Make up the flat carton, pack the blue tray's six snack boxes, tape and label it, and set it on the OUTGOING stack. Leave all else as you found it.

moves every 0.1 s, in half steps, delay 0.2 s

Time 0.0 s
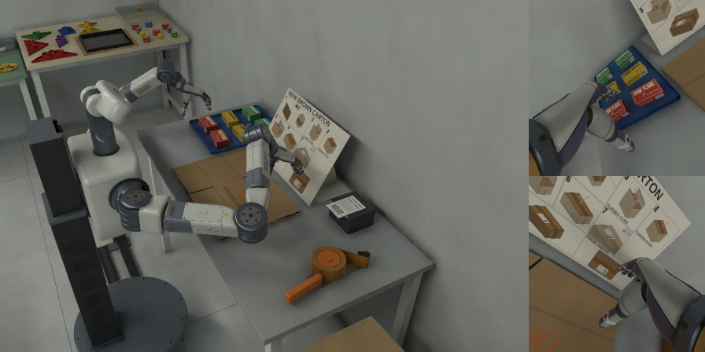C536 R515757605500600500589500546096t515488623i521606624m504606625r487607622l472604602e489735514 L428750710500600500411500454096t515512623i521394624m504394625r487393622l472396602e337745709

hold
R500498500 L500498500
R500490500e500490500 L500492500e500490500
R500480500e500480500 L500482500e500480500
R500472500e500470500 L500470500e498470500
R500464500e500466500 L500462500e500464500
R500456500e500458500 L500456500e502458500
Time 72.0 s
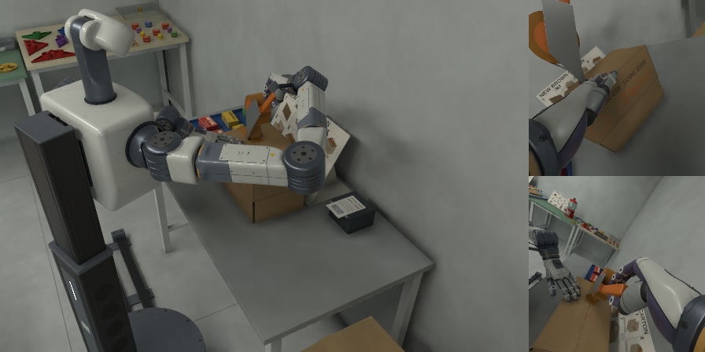C536 R505677594472590533465458584018t516529624i525561627m506563627r490543556l478542551e522661480 L457744605530595489404530497033t556396574i527355594m504342596r482350591l460375582e344733627

R532516445 Lm501507508r500509511
R535516434 Li500504505m500508509r500510512l500506507
R536516432 Li500504505m500508509r500511512
R537516434 Lm500508509r500511512
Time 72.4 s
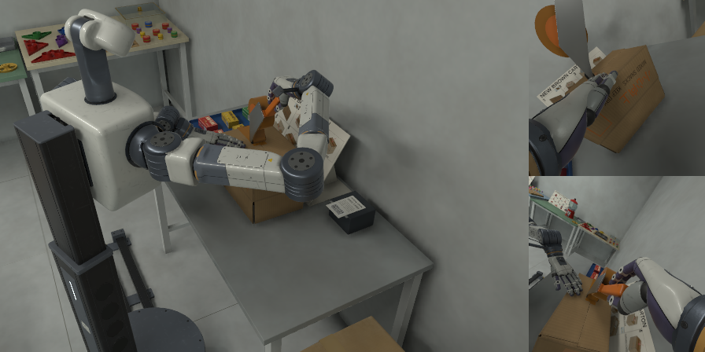C536 R509678584472590534466458584018t516529624i525561627m506563627r490543556l478542551e519663472 L457743605530595490405530498032t556396574i527356596m504343597r482352593l460376583e344733627

R539514434487500496500 Lm500508510r500511512l500505506
R539512434485500496500 Lm500509510r500511512l500505506
R537512434 Lm500510511r500512512
R539512434485500496500 Lm500511512
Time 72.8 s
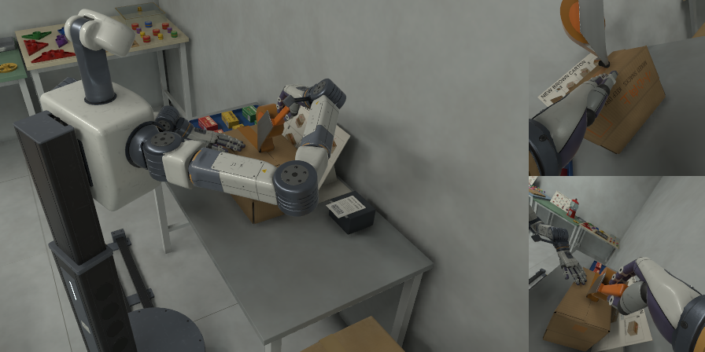C536 R516677570473590533466459584018t516529624i525561627m506563627r490543556l478542551e515664461 L457743605531595490405531498030t556396574i527357597m504345600r482353595l460377585e344733627

R536508440483500494500 Li500502502r500512512l501506506
R529502453481500493500i493466482m498471483
R509488493474500490500
R486468542465500485500e532468564 Li500501500l500504503
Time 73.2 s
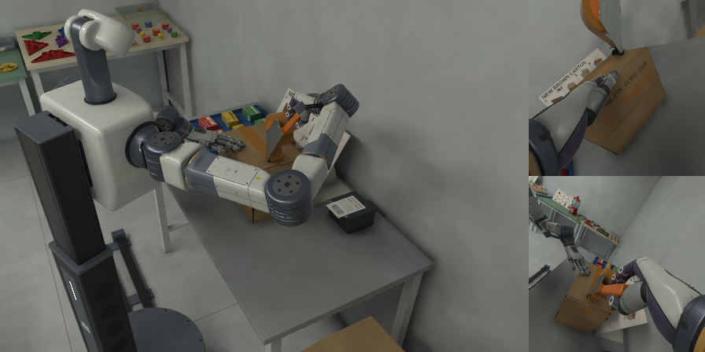C536 R522676558474592530465462586018t516529624i525561627m507563627r490543556l478542551e511664455 L457743605531594490405531498029t556396574i527358599m504346601r482355597l460378587e344733627

R467450576465500483500e542454593 Lm501510510r500511511
R464434582472500486500e534444594 Li500500499l500503502
R465424576482502488500t504542480i495470483m499481488 Ll500502502
R466416570491502491500t496542481m499488492 Lr500512512
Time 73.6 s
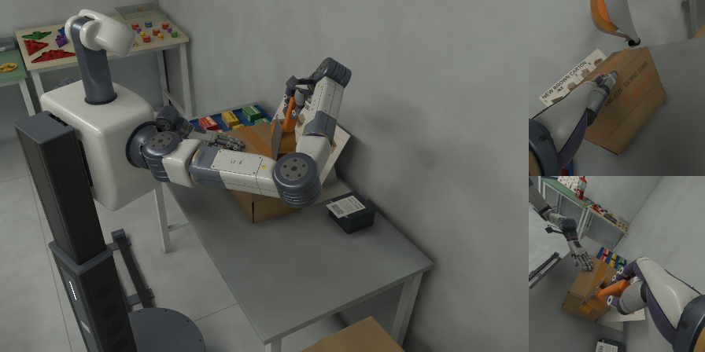C536 R517667568483598512463482591014t526526624i523558626m506552623r490543556l478542551e518657470 L457743606532594490405531498029t556396574i527358598m505346601r483354597l460379586e343733627

R475438552495500495500t492543480m500491494
R490470526 Lm500511511l500503503
Rt491544480m498491495 Li500501502r500513513
Lm500512511
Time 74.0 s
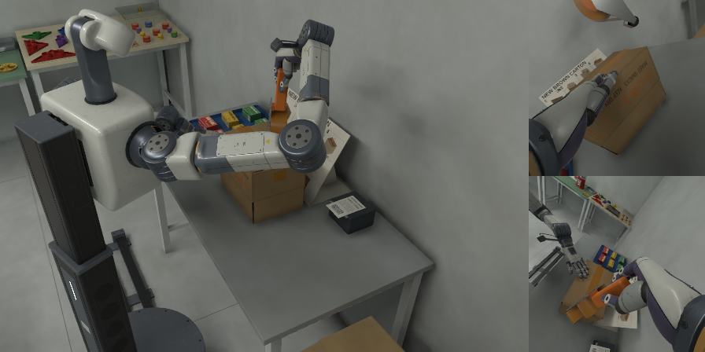C536 R512655579487599506462489592014t527525625i523556625m508552622r490543556l478542551e520648483 L457743606531594490405531498029t556396574i527358597m505346601r483354596l460378585e344733627

hold
R503500504502500500500t496544480i495473485m499487493 Li500499500l500502503
Li500498499m500512511r500513513
R529506492506494499500 L498506500i499499498m500512512
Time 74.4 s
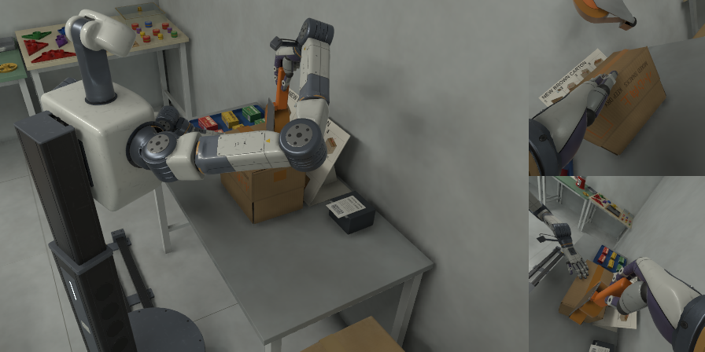C536 R512655578488599507462489592015t517526625i523556625m506556624r490543556l478542551e520648483 L457743606532594490405531498030t556396574i527357598m505346601r483354597l460378586e343733627

R571514471514482496500 L498468500i500498498m500513512
R600520453519476493500 L500454502m499511510r499512511
R607520444525474490500 L503464504496500511500i500499498m499505505r499511508l500498498
R594518442527474490500 L501478504i500498498m500493495r500498498l500497497
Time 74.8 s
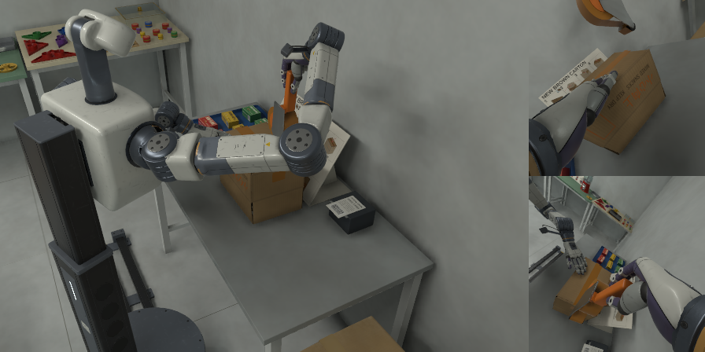C536 R527658572490598516451481585016t515525625i524555625m507557624r490543556l478542551e520652479 L457737606526596488403526497024t556396574i527356597m504358612r482367609l460380589e348732630

R584516441531476489500 L499482506m500490491r500491492
R576514442533480489500 L499484508i500499498m500491491r500489491l500499498
R572516443535482489500 L502486512i500498498r500492492
R564520444535484489500 L504488512r500495495
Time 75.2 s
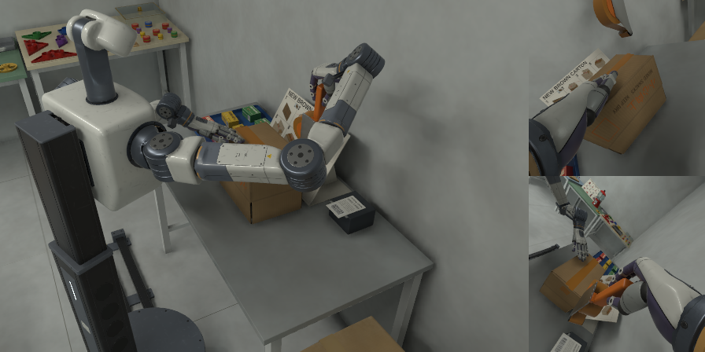C536 R542661562493594533438470572016t515526625i524555625m507557624r490543556l478542551e519658474 L457733607524596487403524497029t556396575i526357597m504349604r482360603l460377586e350730633

R556520443535484491500 L502488512i500499498
R546520443537486490500 L500490512i501498498
R540520444539488488500 L500490512r500499499
R536524442537490489500 L500488512i500499498r500499498
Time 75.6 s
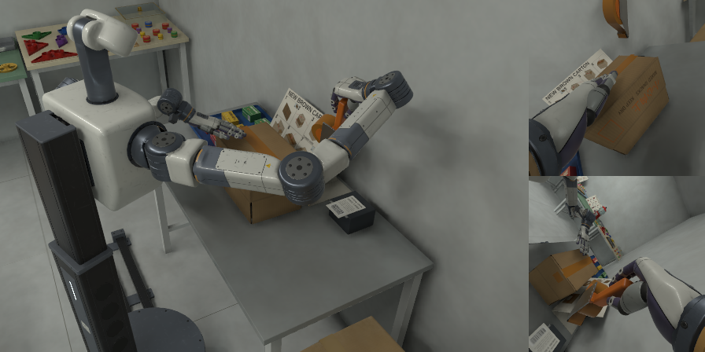C536 R556665550495582557427458554016t515526625i524555625m507557624r490543556l478542551e518663469 L457731610524596487403524497029t556396574i527357598m504347602r482355598l460377585e351728635

R532526443537490489500t503544479i494475486 L502488512i500498498
R526532442539492490500 L502488514r500499498
R520534442541494490500 L502490512i500499498r500499498
R516540441541496490500 L500488512i500498498
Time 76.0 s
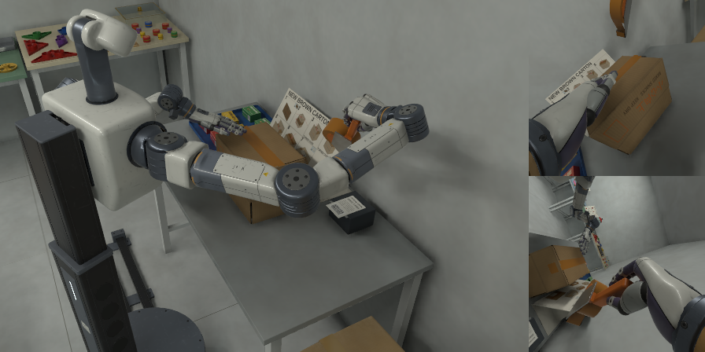C536 R562671539496565576421452537016t516526625i524555625m507557624r490543556l478542551e516667463 L458728612524596487403524497030t556396574i527356597m504347602r482356599l460377585e352727636

R509544440541500490500 L500488512
R501554439539502490500 L502488512i500499498
R495562436541504490500 L502488512i500498498r500497497
R484572434539510490500 L501488510
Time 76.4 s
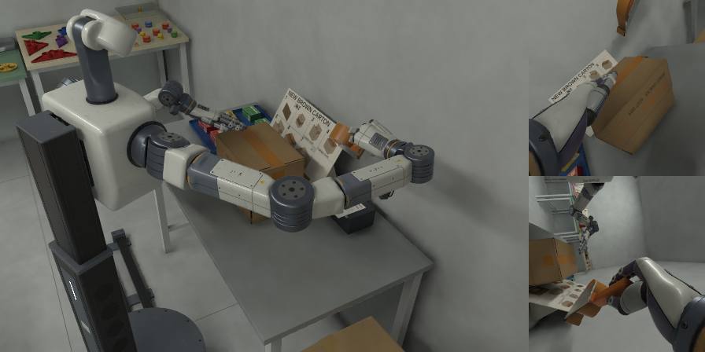C536 R564679528500545589417450525016t516526625i524556625m507557624r489543556l478542551e511670455 L458726615524596487403524497030t556396574i527357597m504347602r482358601l460377585e353725638

R474580433535516491500 L500486512i500499498r500497496
R462588437527522492500 L500486512i500498498r500498497
R453590442521524491500 L500488512r500500499
R446590451511528490500e461466457 L501488510i500499498r500501501
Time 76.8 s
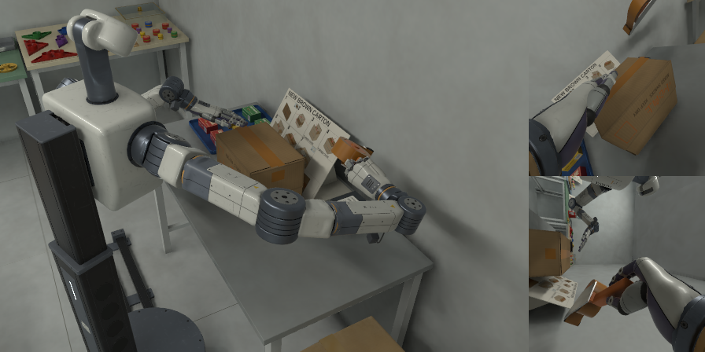C536 R559695515512524596417450523016t516526625i524556625m507557624r489543556l478542551e503667444 L459723617524596487403524497029t556396574i526358599m504347602r482354597l460377585e353724639

R441592456501530490500e460468459 L502488512i501498498r500501501
R442586464490530489500e461466465 L502486512
R443582468484530488500 L500486512i500499498
R446574474478528487500 L499486510i500498498
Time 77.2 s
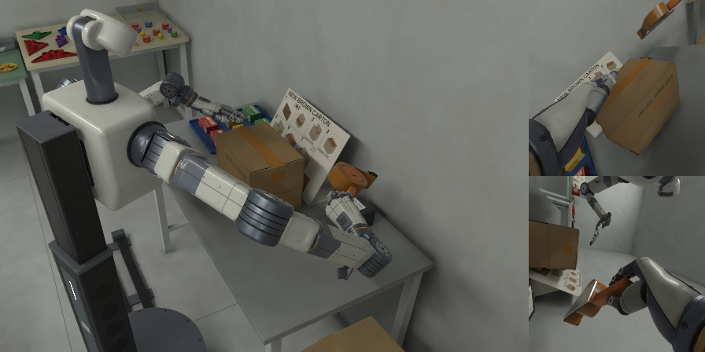C536 R549714506534522591420455540016t517526625i524556625m507557624r489543556l478542551e495660436 L459721619524596487403524497030t556396574i527357597m504347602r482355597l460377585e354722641

R452566479474524488500 L502488512
R459558484472520488500 L502488512i500499498
R466554489470518486500 L502488512i500498498
R473548492468516487500t501544479m498484492 L500486512
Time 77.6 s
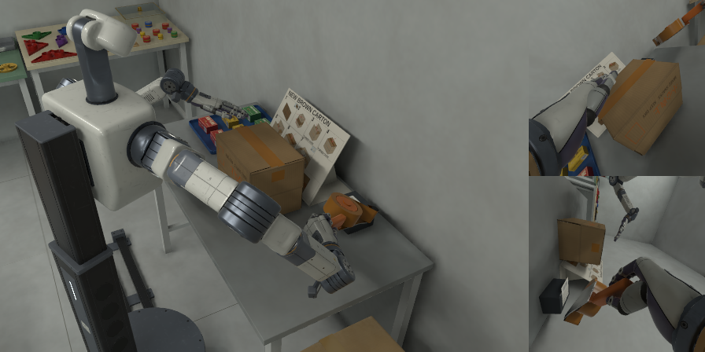C536 R540729501552535578427471562016t517526625i524556625m507557624r489543556l478542551e489653432 L460718622524596487403524497030t556396574i527357597m504347602r482355597l460377585e355720642

R479542495468514487500 L499486510i500499498
R485550496476510489500 L501490508i500498498
R492566499489504494500 L501496504
R491576495 Li500499498
